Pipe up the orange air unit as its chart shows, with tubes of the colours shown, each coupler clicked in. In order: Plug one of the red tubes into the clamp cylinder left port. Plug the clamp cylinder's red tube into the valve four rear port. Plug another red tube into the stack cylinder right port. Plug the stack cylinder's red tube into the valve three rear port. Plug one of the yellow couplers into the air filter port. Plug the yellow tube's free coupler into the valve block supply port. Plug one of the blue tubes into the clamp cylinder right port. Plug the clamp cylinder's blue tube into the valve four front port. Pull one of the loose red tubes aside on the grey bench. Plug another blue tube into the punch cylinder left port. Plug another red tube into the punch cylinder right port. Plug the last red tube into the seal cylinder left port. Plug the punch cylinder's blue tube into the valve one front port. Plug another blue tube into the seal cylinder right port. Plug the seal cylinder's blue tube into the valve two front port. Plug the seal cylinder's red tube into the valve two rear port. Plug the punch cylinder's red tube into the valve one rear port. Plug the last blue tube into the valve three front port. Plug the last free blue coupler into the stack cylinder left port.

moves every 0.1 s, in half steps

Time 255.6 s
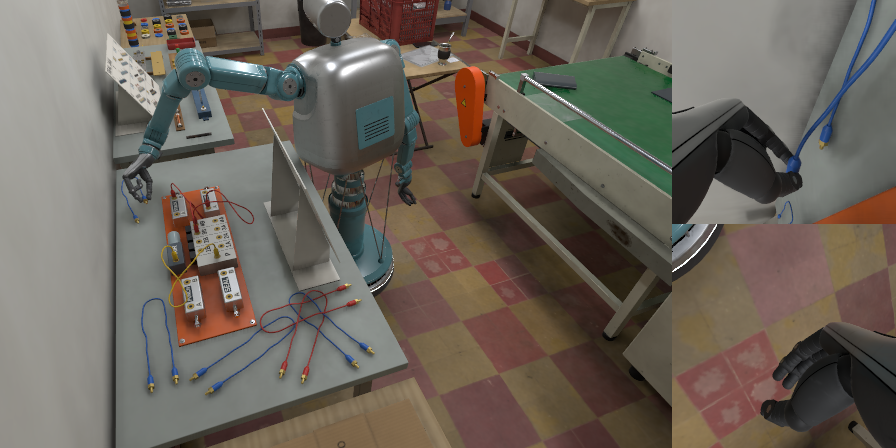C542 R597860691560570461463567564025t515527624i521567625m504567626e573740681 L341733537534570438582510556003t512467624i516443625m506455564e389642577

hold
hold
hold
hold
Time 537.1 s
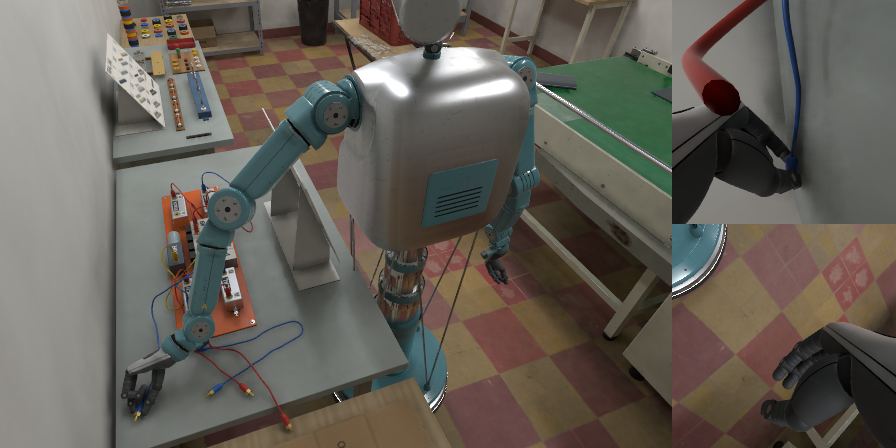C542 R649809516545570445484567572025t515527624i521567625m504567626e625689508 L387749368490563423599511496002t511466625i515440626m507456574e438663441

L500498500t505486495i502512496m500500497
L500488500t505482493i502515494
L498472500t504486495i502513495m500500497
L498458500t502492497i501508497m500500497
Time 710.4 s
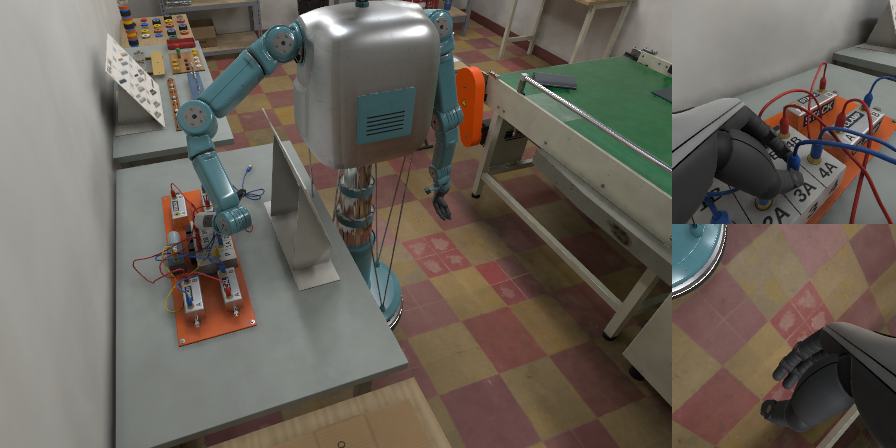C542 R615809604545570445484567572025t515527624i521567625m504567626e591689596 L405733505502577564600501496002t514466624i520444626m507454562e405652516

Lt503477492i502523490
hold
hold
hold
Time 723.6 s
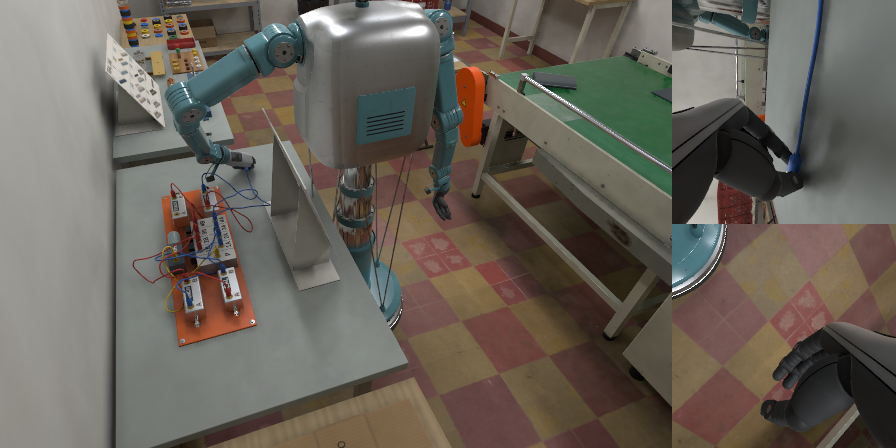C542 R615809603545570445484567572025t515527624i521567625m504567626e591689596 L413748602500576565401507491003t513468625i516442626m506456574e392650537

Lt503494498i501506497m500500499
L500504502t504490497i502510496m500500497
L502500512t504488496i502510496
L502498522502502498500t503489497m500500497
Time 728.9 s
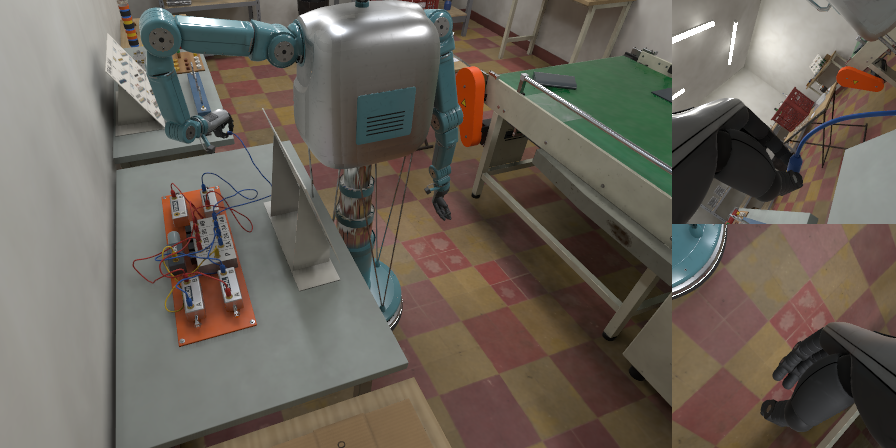C542 R615809603545570445484567572025t515527624i521567625m504567626e591689596 L407695579515581557454556431003t513467624i516443626m507455563e388600533

L488482466496470476500
L488484464496470476500
L486484464496470476500
L484484462496470476500
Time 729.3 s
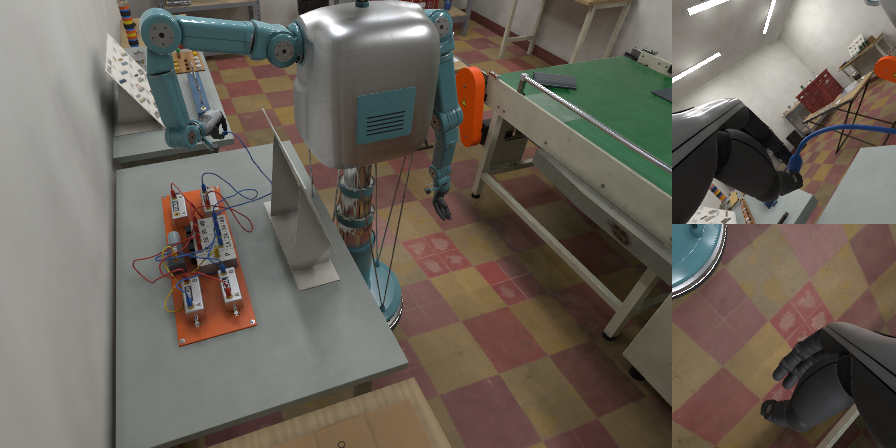C542 R615809603545570445484567572025t515527624i521567625m504567626e591689596 L405692571517580558481560422003t513467624i516443626m507455563e388599532

L484484460496470476500
L482484458494470478500
L480486458494470478500
L478486454494468478500
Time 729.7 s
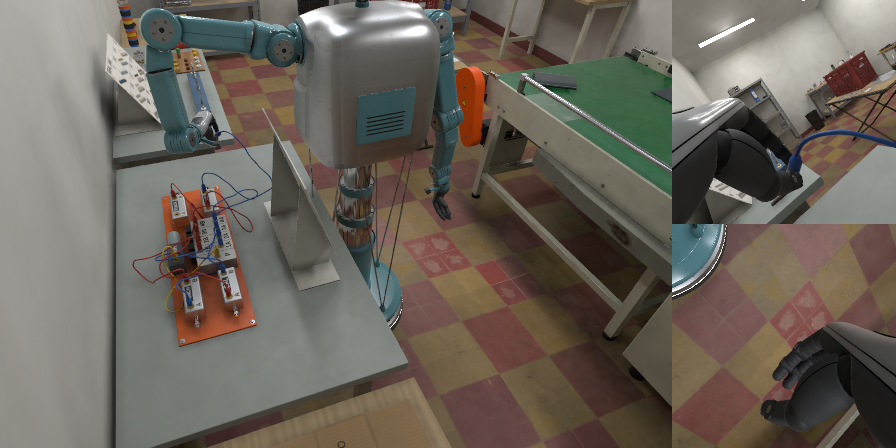C542 R615809604545570445484567572025t515527624i521567625m504567626e591689596 L401688563517579558508558419003t513467624i516443626m507455563e388598532

L474488452494468480500
L470490448492468480500i501508497
L466492444492468480500i501507498
L460496440490468480500
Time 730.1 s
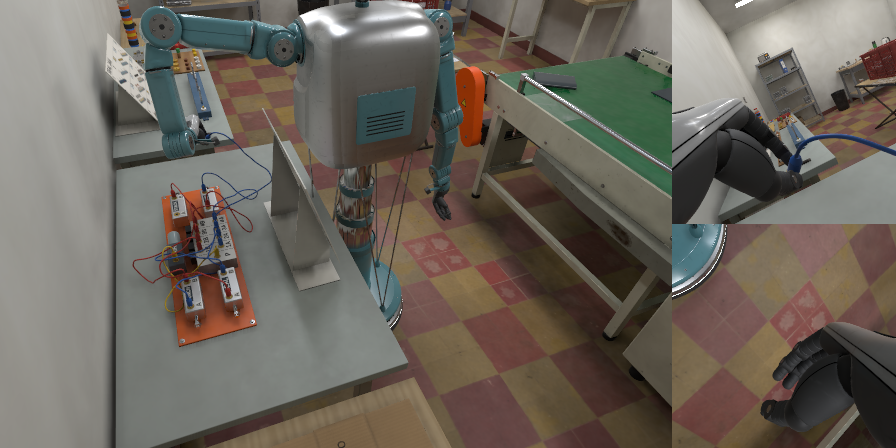C542 R615809604545570445484567572025t515527624i521567625m504567626e591689596 L395686552516580558536550421003t513467624i516443625m507455563e388598532

L454502436490470478500t502490497i502508497
L448512434490472476500t502489496i502510496
L444522432490472476500t502487496i502511496
L444534436490472476500t502486496i501513496
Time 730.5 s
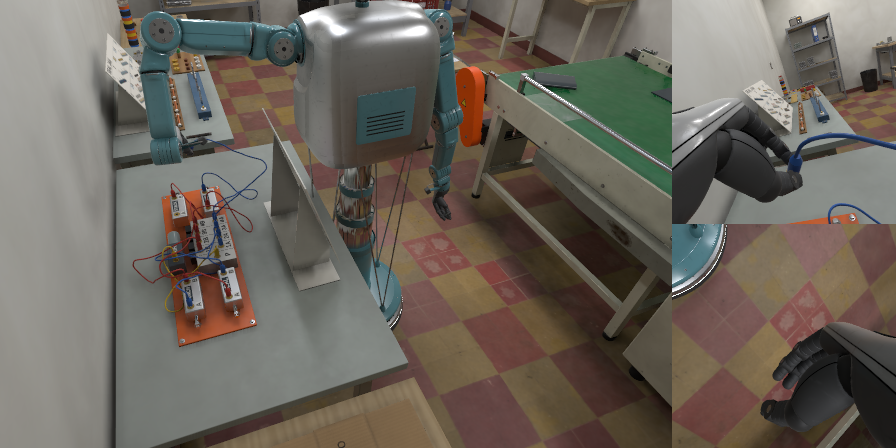C542 R615809603545570445484567572025t515527624i521567625m504567626e591689596 L384688538518581555559536428002t513467624i517443625m507455563e388603531

L446546440492470476500t503484495i502514495m500500499
L452554450498468478500i502515494
L458558460504468480500
L468560470506468482500t503484495
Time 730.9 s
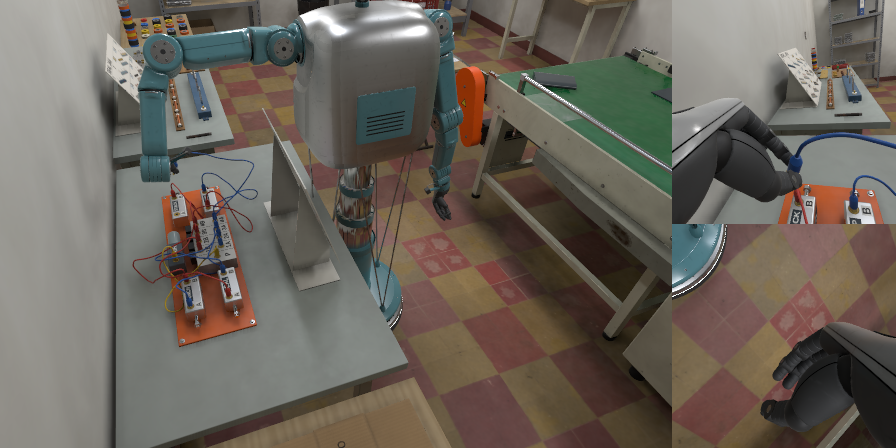C542 R615809604545570445484567572025t515527624i521567625m504567626e591689596 L374698527519579559578524442002t512466624i516444625m507455563e388616528

L476560476508466484500
L480558482510464486500
L484558486512464488500
L486568490510466486500
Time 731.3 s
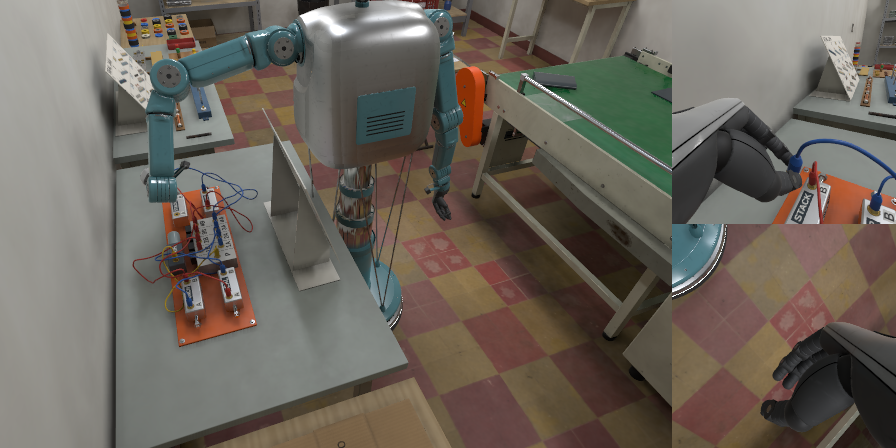C542 R615809604545570445484567572025t515527624i521567625m504567626e591689596 L369710523512572568592518465002t512466624i516444625m507455562e390630525

L488578494506468486500
L490572498504474488500
L494556500502482490500
L496532502500490494500
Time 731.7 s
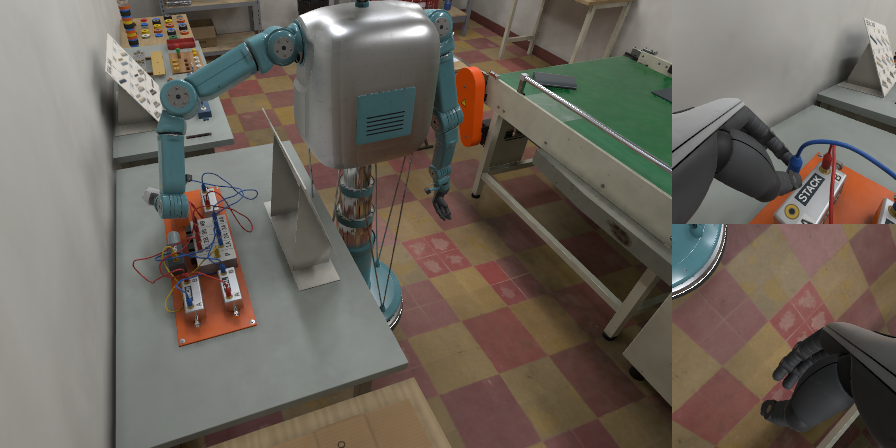C542 R615809603545570445484567572025t515527624i521567625m504567626e591689596 L367724523506568573598510483002t512466624i516444625m507455562e394642524

hold
Lt504488497i502510497
Lt503492498i501506498
hold
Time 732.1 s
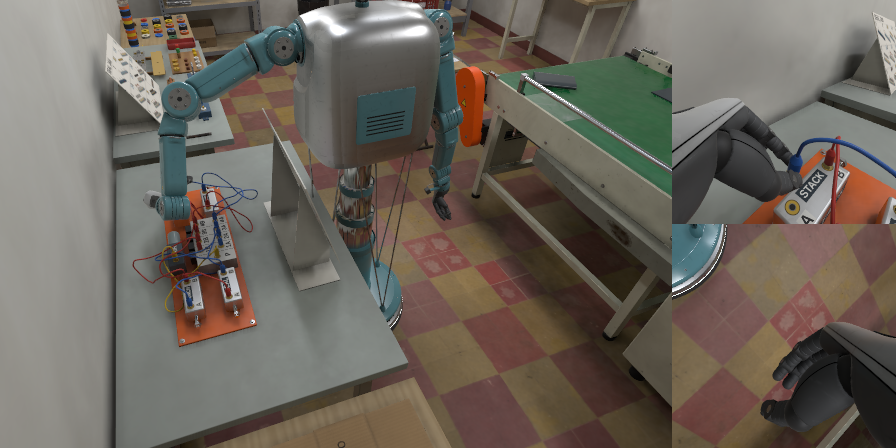C542 R615809603545570445484567572025t515527624i521567625m504567626e591689596 L366725523505568573598509484002t513467624i516443626m507455562e394642524

Lm500500501
L504506498500500496500i501508497
L510516496502500490500t502491497
L512524494502500484500
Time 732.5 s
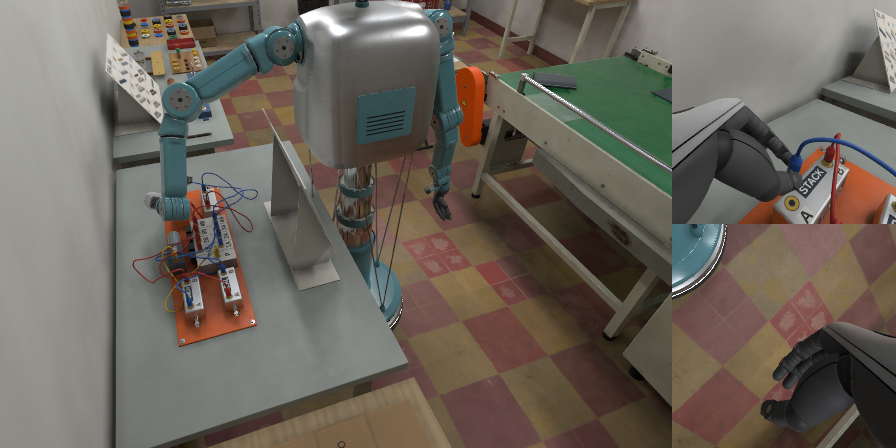C542 R615809604545570445484567572025t515527624i521567625m504567626e591689596 L367726522508568573599506484002t513467624i516443625m507455563e395643524

L512524496502500484500m500500499
L508518498502500488500
hold
hold
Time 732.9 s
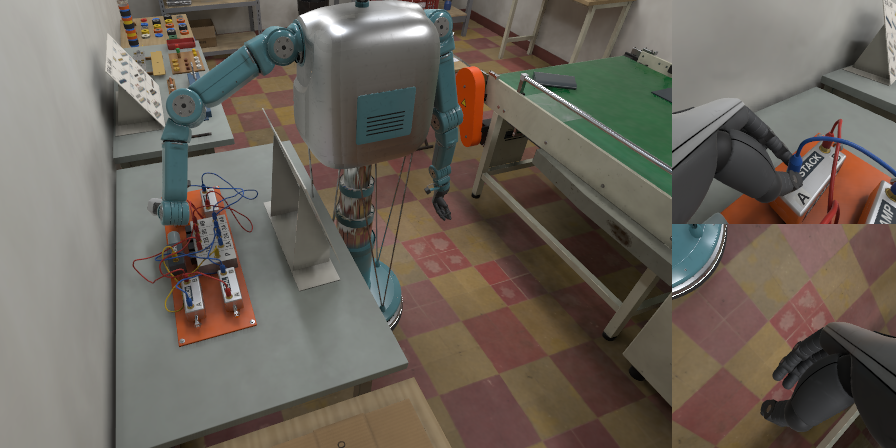C542 R615809604545570445484567572025t515527624i521567625m504567626e591689596 L369730522513566574599498484002t513467624i516443625m507455563e397646523

hold
L500502500500500502500e500508506
L500504500500500504500
L500508500
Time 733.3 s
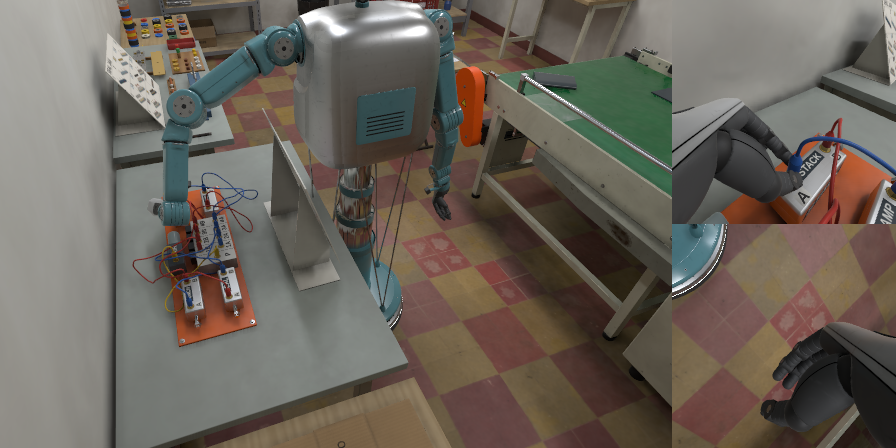C542 R615809603545570445484567572025t515527624i521567625m504567626e591689596 L369730522513566574599499484002t513467624i516443625m507455562e397648524

L500510500
L500510500
L502508500
L502508500
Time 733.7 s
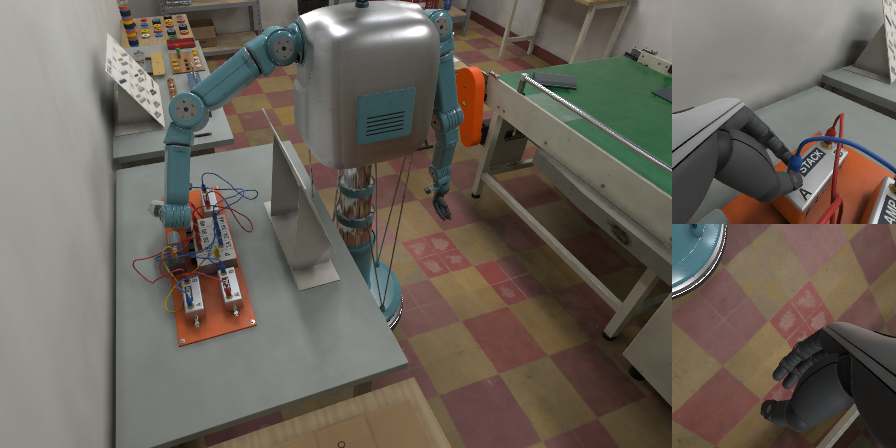C542 R615809603545570445484567572025t515527624i521567625m504567626e591689596 L369732522512566574599499484002t513467624i516443625m507455562e398650524

L502508500
L502508500
L502508500t502489497i502510497
L502508500t502487496i502512496
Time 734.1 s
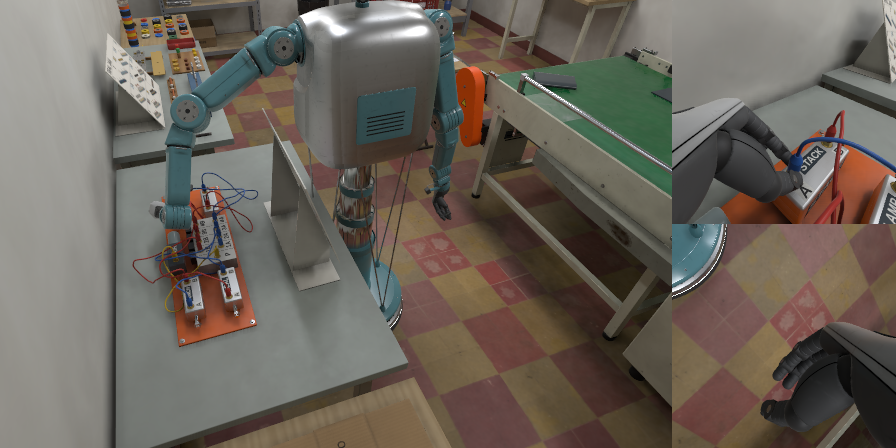C542 R615809604545570445484567572025t515527624i521567625m504567626e591689596 L369733522512566574599500484002t513467624i516443625m507455562e399651523

Lt501485495i502514495
Lt501483495i502516494
Lt502481494i503517493
Lt503481493i503518492
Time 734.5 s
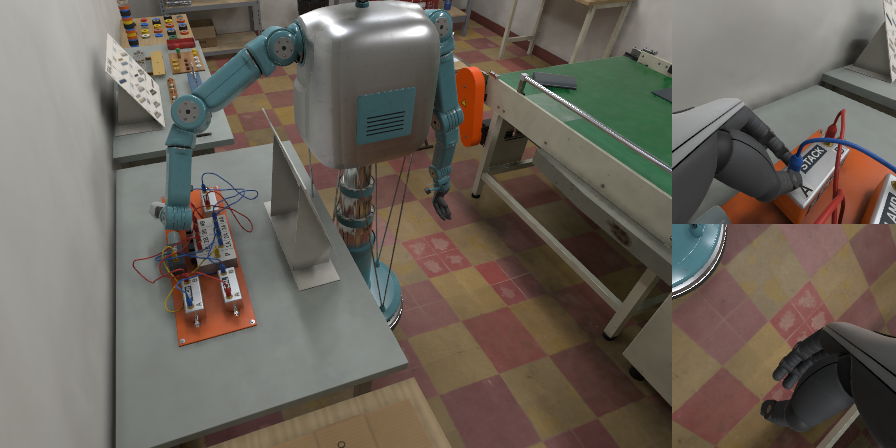C542 R615809604545570445484567572025t515527624i521567625m504567626e591689596 L369734522512566574599500484001t513466624i516444625m507455562e399651523

L502506500t504471488i505527487m500500501
L500508502t506464482i507534480
L500512502
L500514502t506464482i507534480
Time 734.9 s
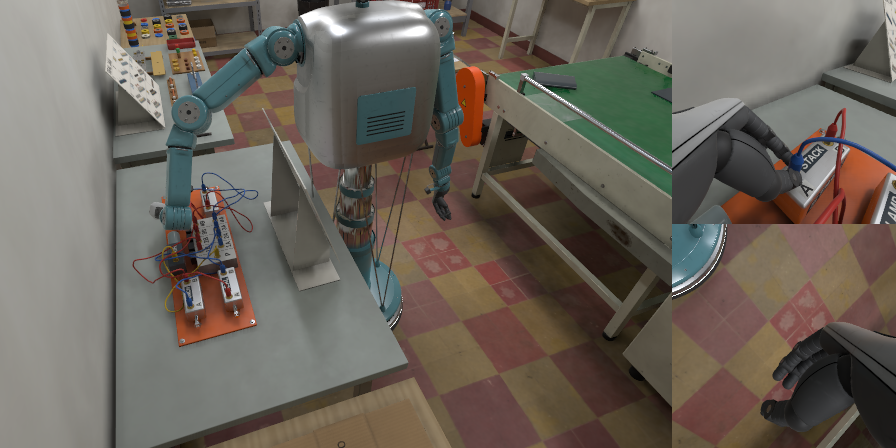C542 R615809604545570445484567572025t515527624i521567625m504567626e591689596 L369734522512566574599500484000t513465624i517444625m507455563e399652523

L500516502m500500499
L500516504
L502516504
L504514506
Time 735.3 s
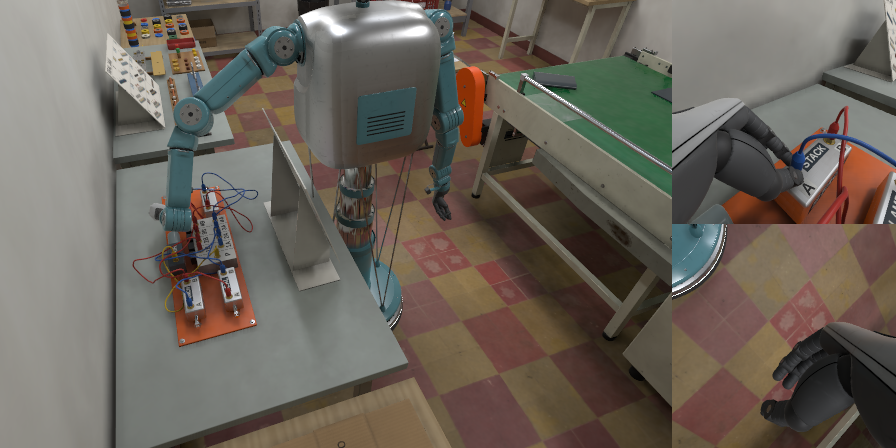C542 R615809603545570445484567572025t515527624i521567625m504567626e591689596 L369735522512566574599500484000t515465624i516444625m507455562e400653523

L504512506
L504510504
hold
hold
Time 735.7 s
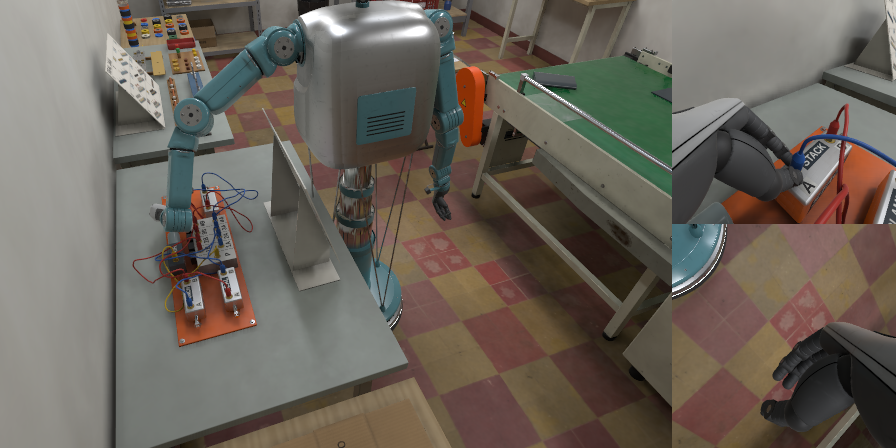C542 R615809604545570445484567572025t515527624i521567625m504567626e591689596 L369736522512566574599500484000t515465624i516444625m507455562e400653523

L502506502
L500504500t503464482
L500500500
L500498502t502472488i505527486
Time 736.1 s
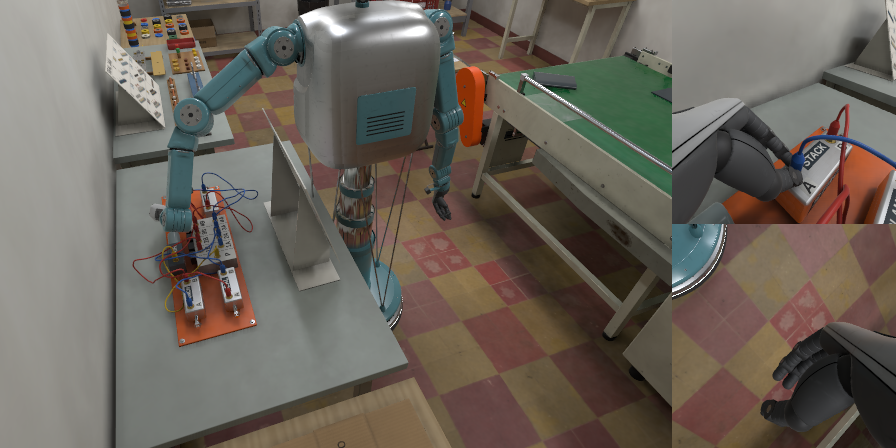C542 R615809604545570445484567572025t515527624i521567625m504567626e591689596 L369735521512566574599499484000t514465624i516444625m507455562e400653523

Lt501490497i502510497
L500500500t501501500i500499500
L500502500t501501500
Lt501501499i500499499
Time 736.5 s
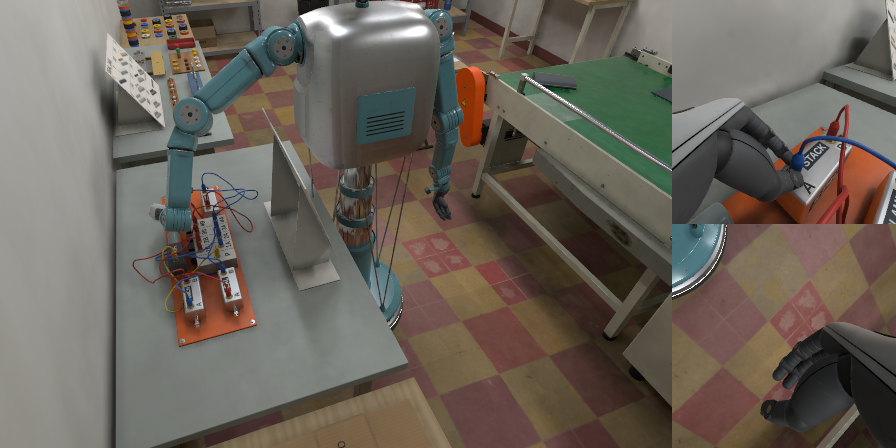C542 R615809603545570445484567572025t515527624i521567625m504567626e591689596 L369735522512566574599499484003t514467624i516442626m507455562e400653523

Lt501502500i500499500
L500500500t500505500i499495500m500500502
L498490492t501507500i499491500
L496478480t500505500i499493500m500500505
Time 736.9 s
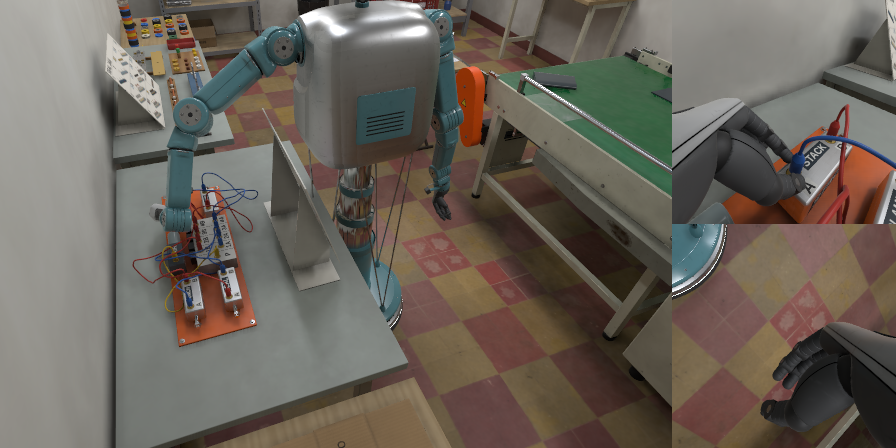C542 R615809603545570445484567572025t515527624i521567625m504567626e591689596 L369735521512566574599499484010t515472624i516437625m507455564e400652523

L494464466t500502500m500501508
L494452458
L496442466m499499504
L500434480500502500500m499500502
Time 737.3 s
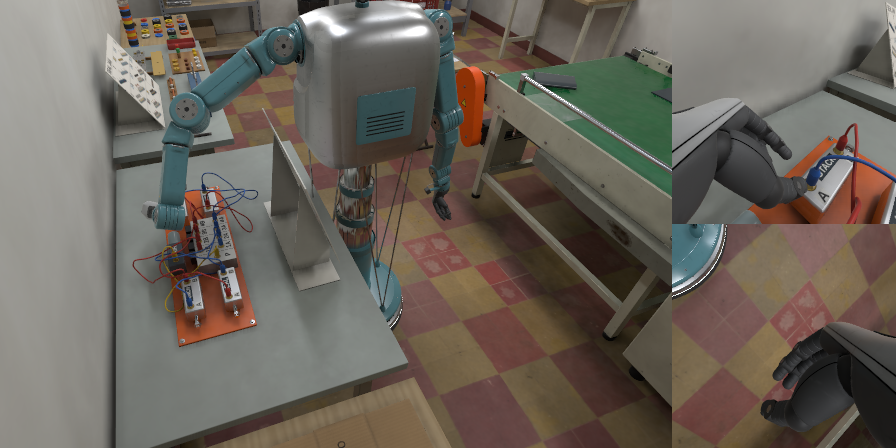C542 R615809603545570445484567572025t515527624i521567625m504567626e591689596 L368725514512566574599499484014t515474624i515433625m507456571e399647520

L502416494500508500500m500500502
L504402508500516500500t501503500i500496500
L506402534502522500500t501509500i500491500m500500502
L508412562502526498500t500514500i500486500
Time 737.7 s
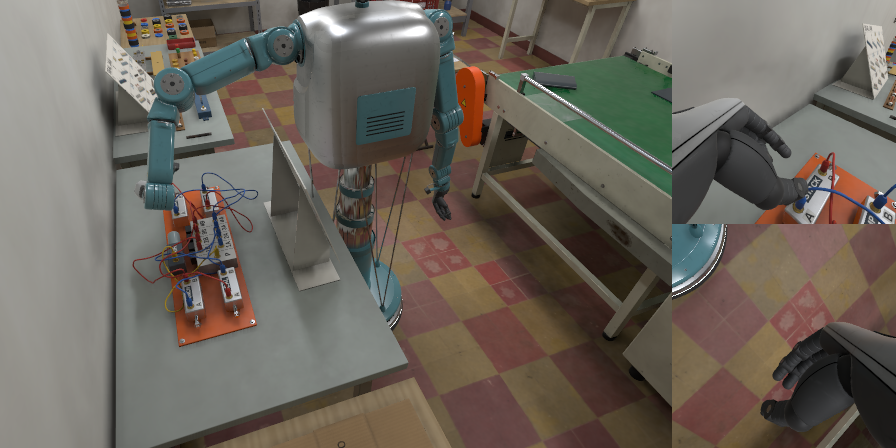C542 R615809603545570445484567572025t515527624i521567625m504567626e591689596 L369707515519567572597500475019t515477624i515429625m506456573e391631524

L510428582502528498500t500514500i500487500
L510438594500528500500
L512448600500526500500i500496500
L512454604502526498500
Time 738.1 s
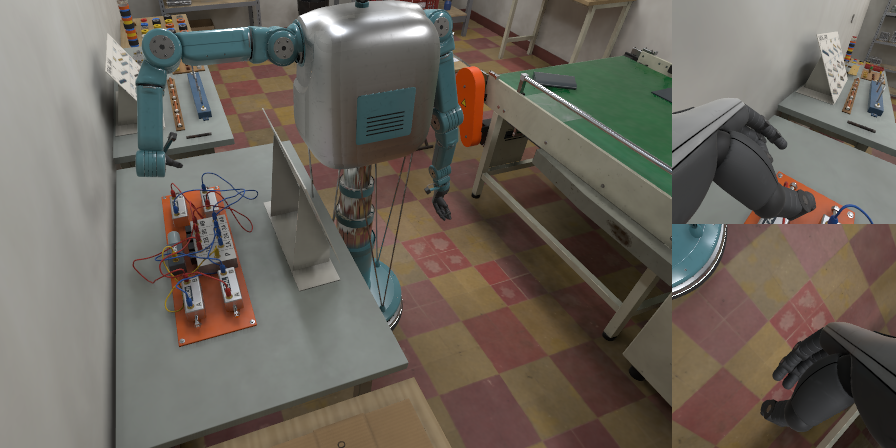C542 R615809604545570445484567572025t515527624i521567625m504567626e591689596 L372693534532567568591500458039t515490624i515416625m506456574e387609530

L514462606502526498500
L516466608500528500500
L518470610500528500500
L518474610500528500500
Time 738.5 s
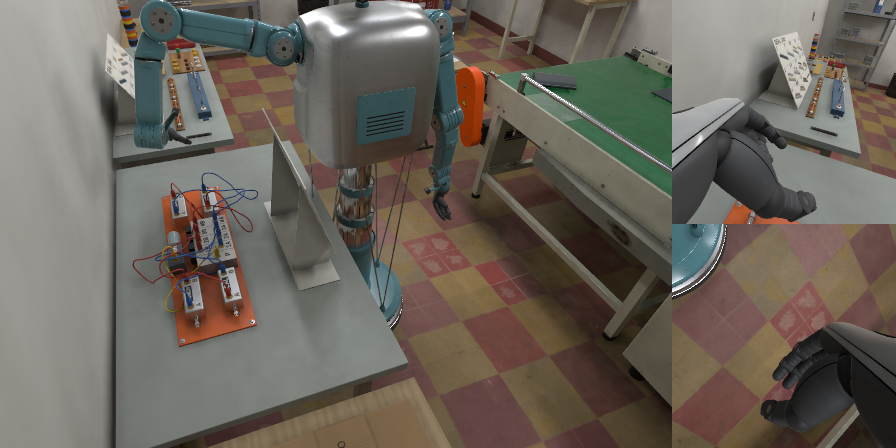C542 R615809604545570445484567572025t515527624i521567625m504567626e591689596 L376686556544566561581499442040t515491624i515416626m506456574e388593536

L520480610500528500500
L520482610500528500500
L522484610500528500500
L522488606500526500500
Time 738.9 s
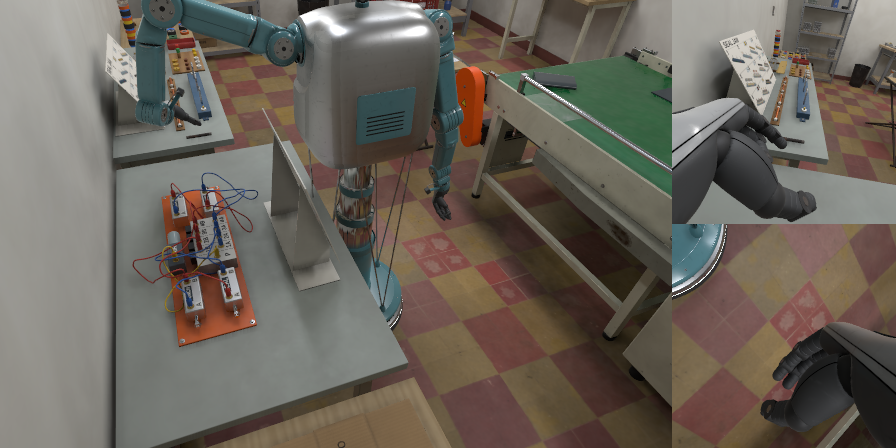C542 R615809604545570445484567572025t515527624i521567625m504567626e591689596 L381682579556566550568499427040t515491624i515416626m506456574e390586541

L518490586500522500500
L514492560502514500500
L506496530502508500500
L502500510
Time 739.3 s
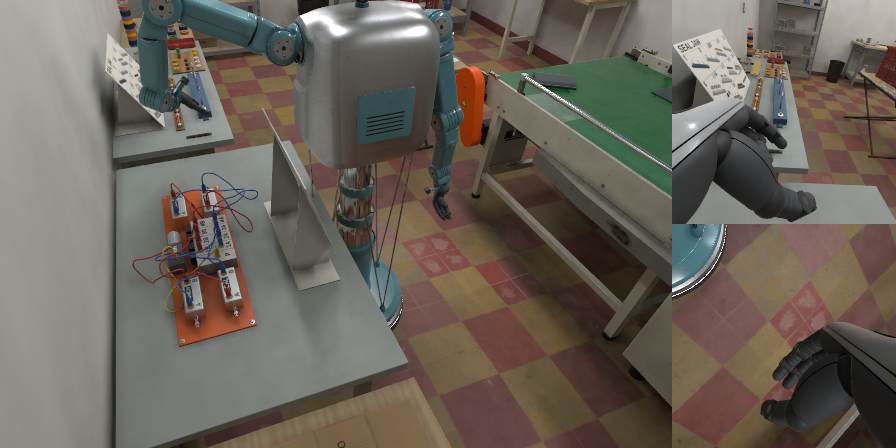C542 R615809604545570445484567572025t515527624i521567625m504567626e591689596 L384680592561566544559499419040t515491624i515416626m506456574e390585543

hold
hold
hold
hold
